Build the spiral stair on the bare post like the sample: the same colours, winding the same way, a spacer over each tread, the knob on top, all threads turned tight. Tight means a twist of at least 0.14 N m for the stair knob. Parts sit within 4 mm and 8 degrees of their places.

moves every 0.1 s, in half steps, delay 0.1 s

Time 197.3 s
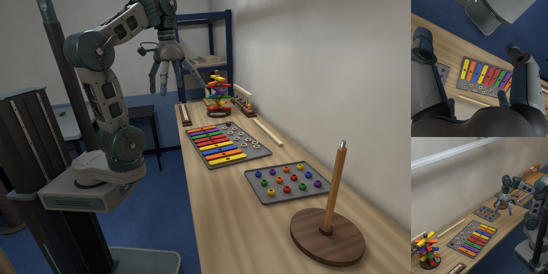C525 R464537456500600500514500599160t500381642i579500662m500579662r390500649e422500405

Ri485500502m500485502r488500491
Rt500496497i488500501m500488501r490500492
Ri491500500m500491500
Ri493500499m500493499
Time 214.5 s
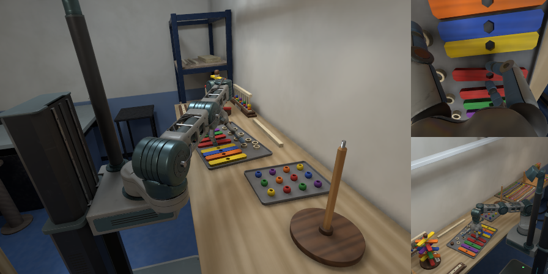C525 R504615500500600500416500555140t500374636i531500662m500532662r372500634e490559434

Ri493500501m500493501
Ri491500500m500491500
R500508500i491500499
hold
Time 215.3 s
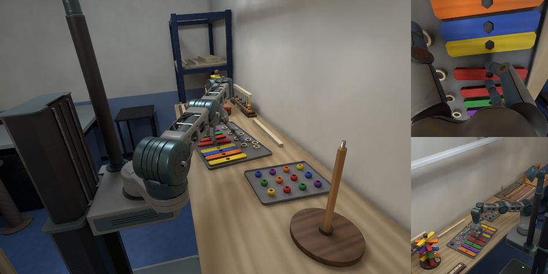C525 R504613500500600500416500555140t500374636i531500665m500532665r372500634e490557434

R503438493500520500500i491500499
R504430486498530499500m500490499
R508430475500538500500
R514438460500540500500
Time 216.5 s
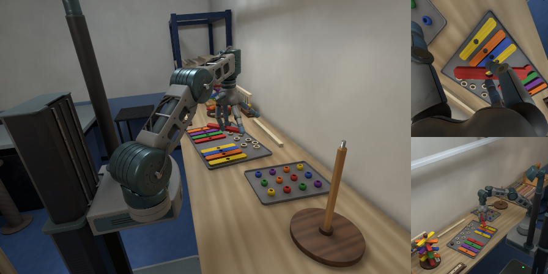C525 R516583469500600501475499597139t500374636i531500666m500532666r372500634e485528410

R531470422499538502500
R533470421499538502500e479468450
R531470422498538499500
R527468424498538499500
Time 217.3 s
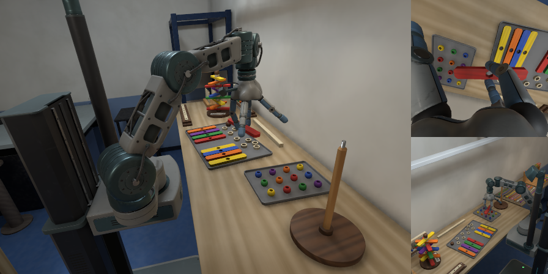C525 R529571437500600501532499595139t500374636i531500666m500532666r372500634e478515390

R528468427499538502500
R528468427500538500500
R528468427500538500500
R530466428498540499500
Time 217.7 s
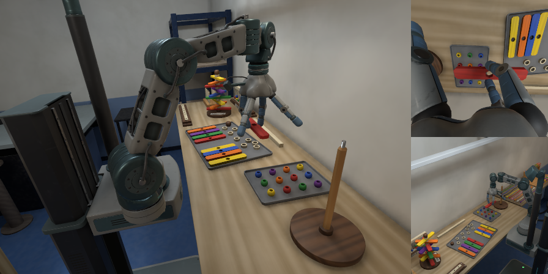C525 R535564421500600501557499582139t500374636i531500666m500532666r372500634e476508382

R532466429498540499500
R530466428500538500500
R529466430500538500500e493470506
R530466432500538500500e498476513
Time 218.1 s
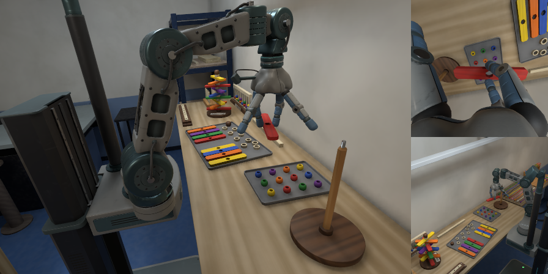C525 R541558406501600500578499563139t500374636i531500666m500532666r372500634e475504377

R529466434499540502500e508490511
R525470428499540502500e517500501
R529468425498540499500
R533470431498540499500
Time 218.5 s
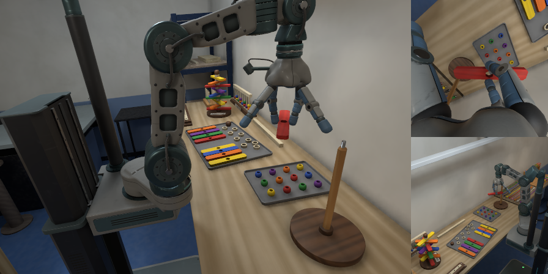C525 R546551391500600501592500539139t500374636i531500666m500532666r372500634e477501379

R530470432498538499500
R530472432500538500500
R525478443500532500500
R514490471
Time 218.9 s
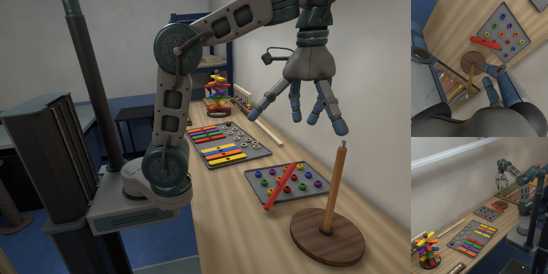C525 R553545377500600501599500512130t500374636i522500664m500523664r372500634e483502377

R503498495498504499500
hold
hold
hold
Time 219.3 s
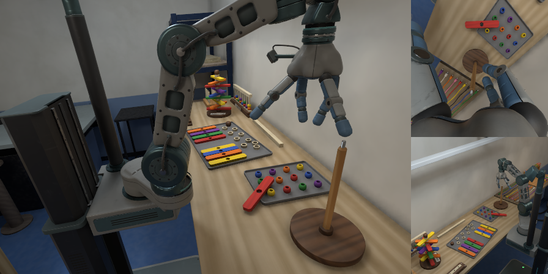C525 R554544375500600500600500507130t500374636i522500664m500523664r372500634e485503376

R500500500i502500500m500502500
Ri507500500m500507500
hold
Ri507500500m500507500
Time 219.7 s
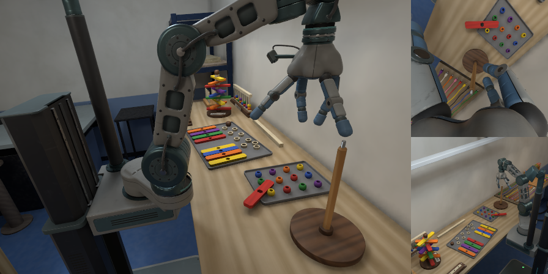C525 R554544375500600500600500508133t500374636i525500664m500526664r372500634e485503376

Ri507500499m500507499
Ri507500499m500507499
Ri507500499m500507499
Ri507500499m500507499
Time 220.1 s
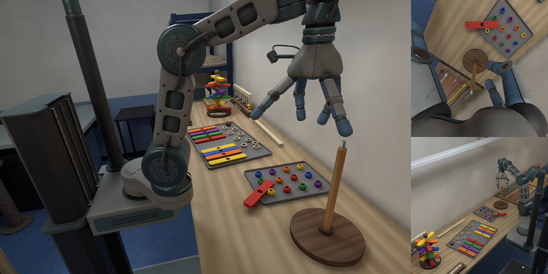C525 R554544375500600500600500508141t500374636i533500663m500534664r372500634e485503376

Ri507500498m500507498
Ri507500498m500507498
Ri507500498m500507498
Ri504500498m500505498
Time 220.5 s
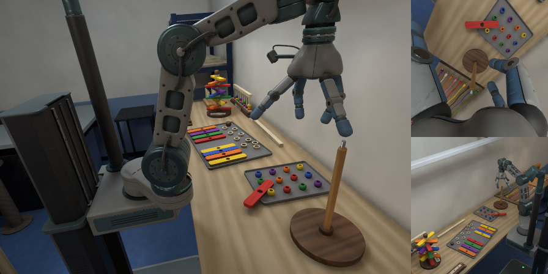C525 R554544375500600500600500508149t500374636i541500661m500542662r372500634e485503376

Ri501500498m500502498
Ri498500498m500499498
R496506503i497500498m500497498
R490518506499500502500m500497498
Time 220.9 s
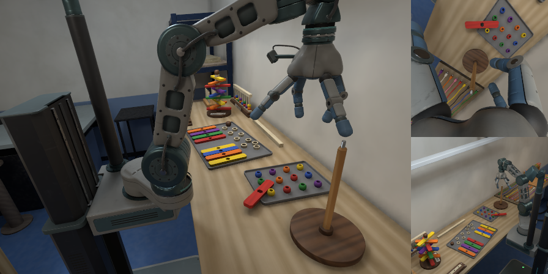C525 R554545375500600500600500508151t500374636i543500659m500544659r372500634e485503376

R480538515500500504500
R471562524500500504500m500499499
R463578531499500506500
R458584533499500506500
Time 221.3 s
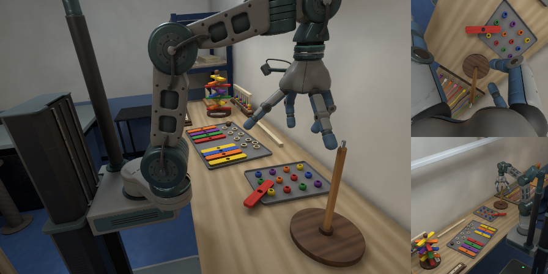C525 R549555379498600500600502508149t500374636i541500658m500541658r372500634e481502376

R455586534498498508500e470498493
R456588532498498508500
R458588533499498506500
R460586534499498506500
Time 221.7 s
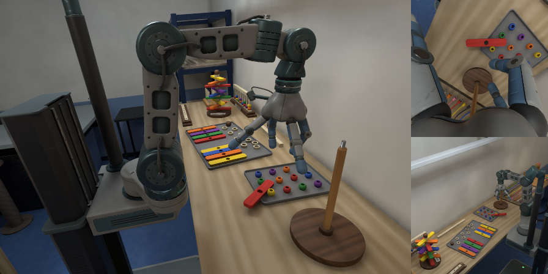C525 R540573386492600498599508508149t500374636i541500658m500541658r372500634e474501375

R457586535499498506500
R458588533501500507500
R466584526501500507500
R479576517
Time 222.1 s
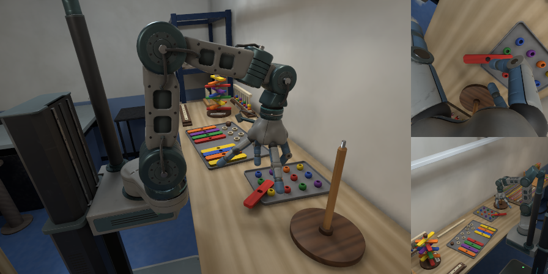C525 R531591393487599498599513509149t500374636i541500658m500541658r372500634e474501376

R492560507
R496540503
R500522500
R500508500
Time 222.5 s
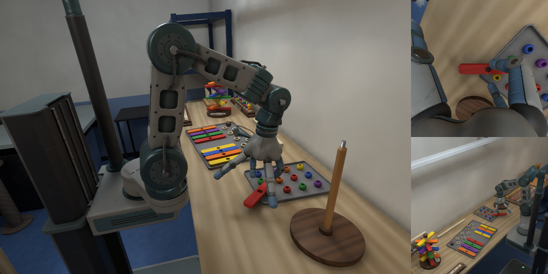C525 R529603395486599498599514509149t500374636i541500658m500541658r372500634e478502378

hold
hold
hold
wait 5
R499512497r498500498
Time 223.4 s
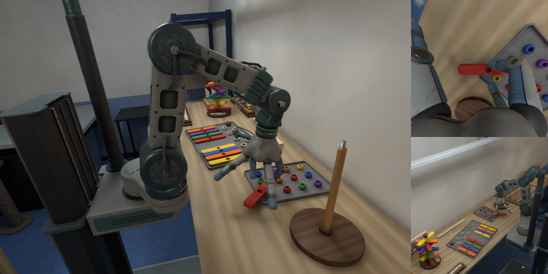C525 R529603394486599498599514509149t500374636i541500658m500541658r372500634e478502378

R498524495499498497500
R498532495
R498534495499500497500
R499530497
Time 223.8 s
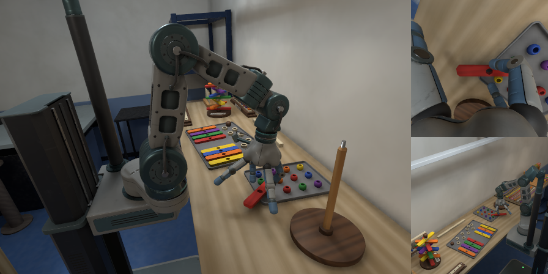C525 R529607394487599497599513510149t500374636i541500658m500541658r371500633e480502378

R500522500
hold
R500504500
hold
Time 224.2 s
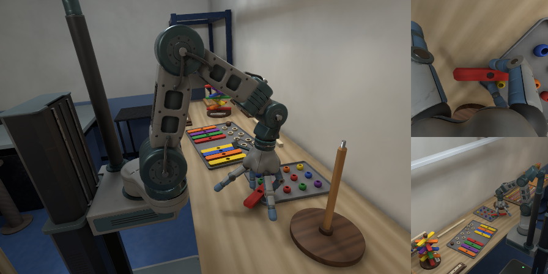C525 R529612393488599497599512510149t500374636i541500658m500541658r370500632e482503379

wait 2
Ri496500501m500496501
hold
Ri496500501m500496501
Ri496500501m500496501
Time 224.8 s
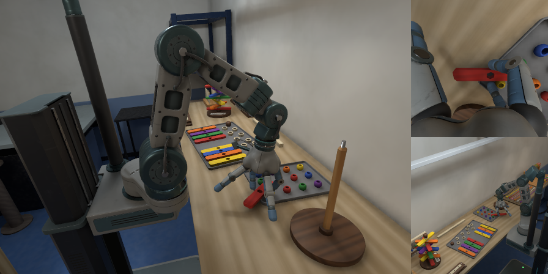C525 R529612393488599497599512510146t500374636i538500658m500538658r370500632e482503379

Ri496500501m500496501
Ri496500501m500496501
Ri496500501m500496501
Ri496500501m500496501
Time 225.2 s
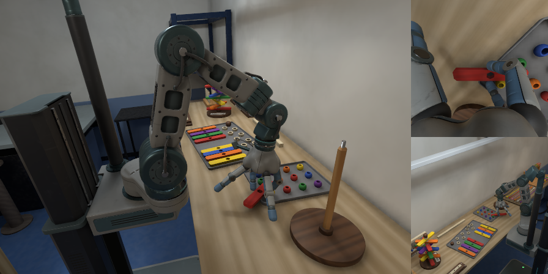C525 R529612393488599497599512510142t500374636i534500660m500534660r370500632e482503379

Ri496500501m500496501
Ri496500501m500496501
Ri496500501m500496501
Rm500496501
Ri495500501
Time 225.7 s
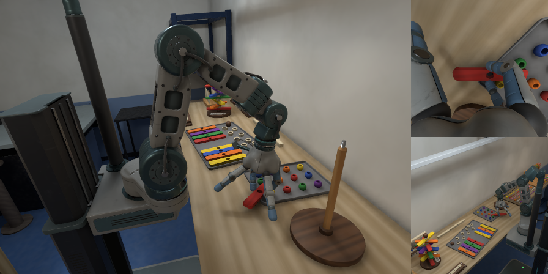C525 R529612393488599497599512510140t500374636i532500662m500533662r370500632e482503379

Rm500495501
hold
hold
hold
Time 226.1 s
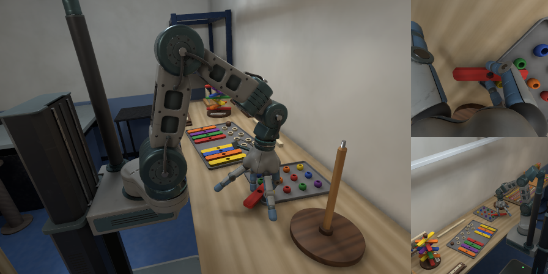C525 R529612393488599497599512510140t500374636i532500664m500532664r370500632e482503379

hold
R500484500
R500466500
R501446498
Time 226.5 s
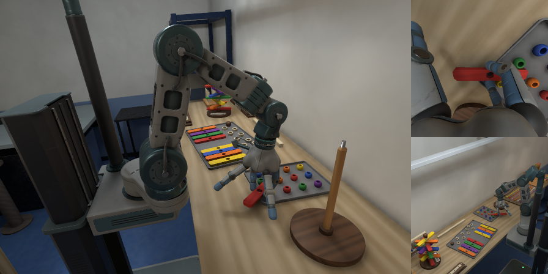C525 R529610393488599497599512510140t500374636i532500664m500532664r370500632e481503379

R504434497
R508420493501506498500
R511410485501510498500
R515402478501514498500
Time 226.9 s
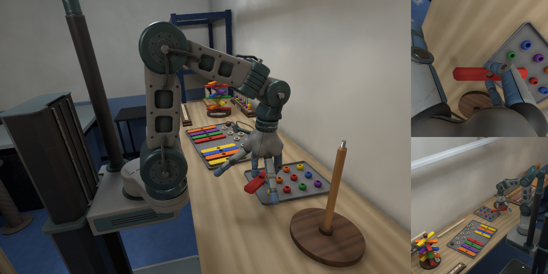C525 R530595392489599498599511507140t500374636i532500664m500532664r370500632e474501377

R518398475501516498500
R520396476499518497500e489500490
R519402478499516497500
R513432482501512498500
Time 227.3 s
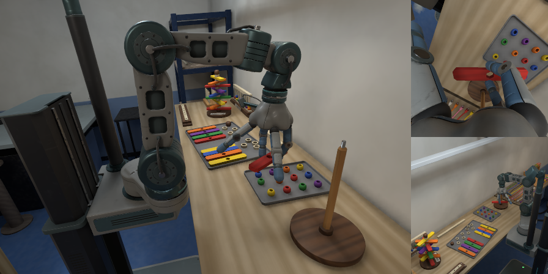C525 R533574387491600499600509496140t500374636i532500664m500532664r370500632e469501375

R509464491500508500500
R507482494
R504484495500502500500
R504484495
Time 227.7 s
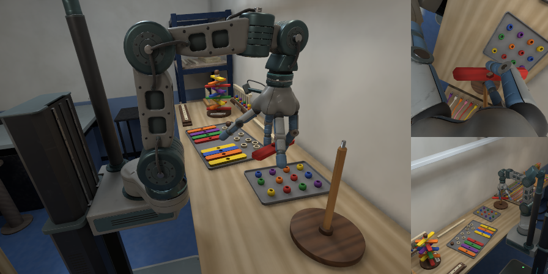C525 R535566385491600500599509491140t500374636i532500664m500532664r370500632e469501374

R504484495500504500500
R505482494e503498517
R505482494501504498500e503498530
R506482496e505500545
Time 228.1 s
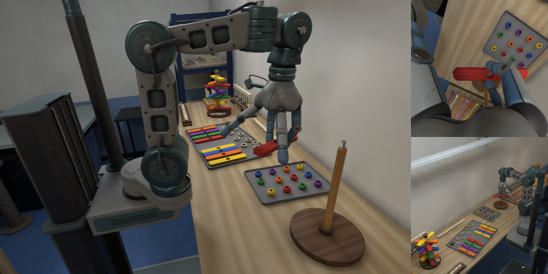C525 R536563384492600500599508489140t500374636i532500664m500532664r370500632e470500376

R509482495498504499500e509502564
R507482494e512502583
R504474495500506500500e511502594
R511446481498510499500e521498572
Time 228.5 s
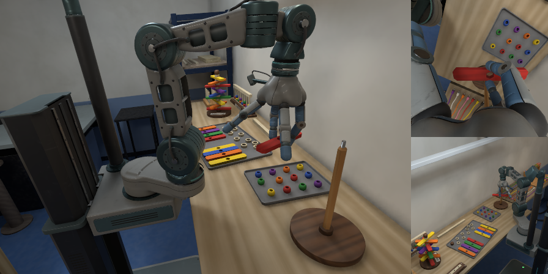C525 R538560383493600501599507487140t500374636i532500664m500532664r370500632e472501389

R524422469499516497500e539498525
R542422449497520496500
R552438432498522495500
R561456427498522495500
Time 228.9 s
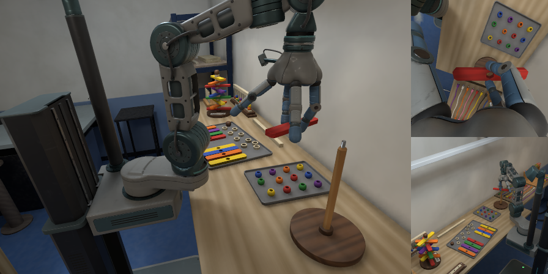C525 R543546375495600501597505475140t500374636i532500664m500532664r370500632e479500397

R565472423498522495500
R568492417497522496500
R568506417499520497500
R561512427500516496500
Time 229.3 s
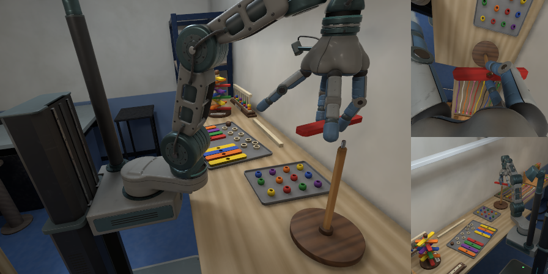C525 R558541358497600501591503460140t500374636i532500664m500532664r370500632e500505384

R551512438498512495500
R537508455497510496500
R522506473
R510504487
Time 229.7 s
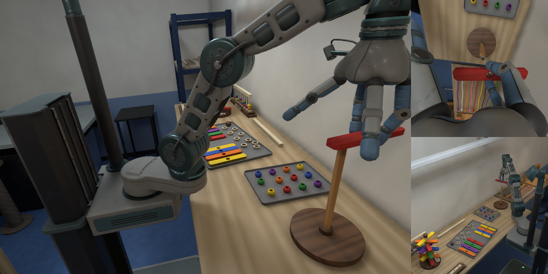C525 R566543348499600500589501453140t500374636i532500664m500532664r370500632e508510377

R504500495
hold
hold
hold
hold
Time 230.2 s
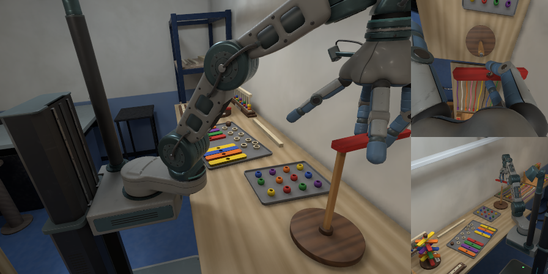C525 R567543347499600500588500453140t500374636i532500664m500532664r370500632e510512375

hold
R490502511
R478504523
R468504536
R465506537501498498500
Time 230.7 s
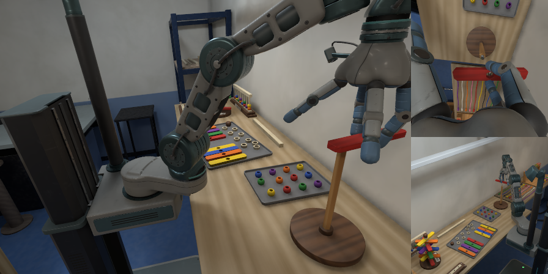C525 R565544349499600500588500453140t500374636i532500664m500532664r370500632e506509378

R474518527
R484526515
R493528506
R497524501
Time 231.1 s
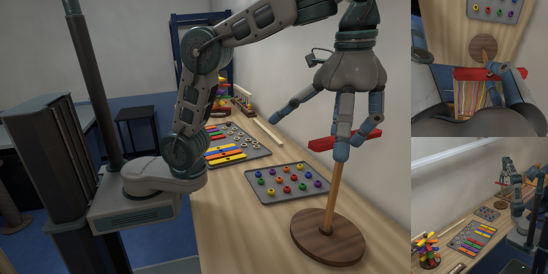C525 R560547355501600500589500454140t500374636i532500664m500532664r370500632e497504385

R500520500
R502516501
R500510500
R500504500
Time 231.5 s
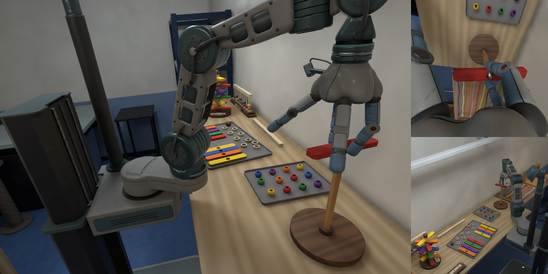C525 R559552355500600500589500454140t500374636i532500664m500532664r370500632e496504385

hold
hold
R500514500
R500532500
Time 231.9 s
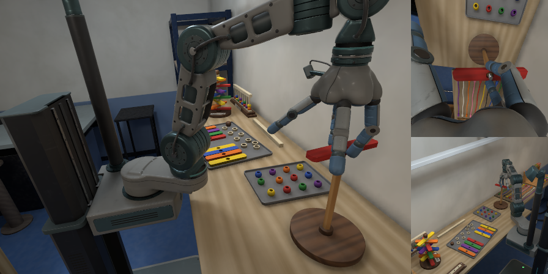C525 R559553355500600500589500454140t500374636i532500664m500532664r370500632e496504386

R499558502
R499574502
R500572500501500498500
R500560500502500496500
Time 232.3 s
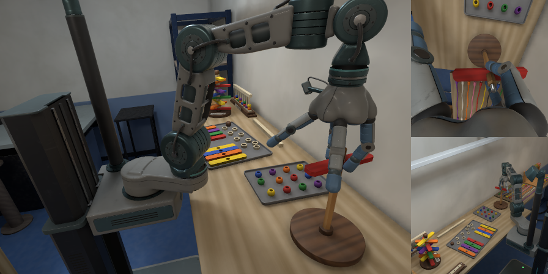C525 R559564355500600500589500454140t500374636i531500664m500533664r370500632e495503387

R496542498503500488500
R496528498505500480500
R495520497508500475500
R494520499510500474500
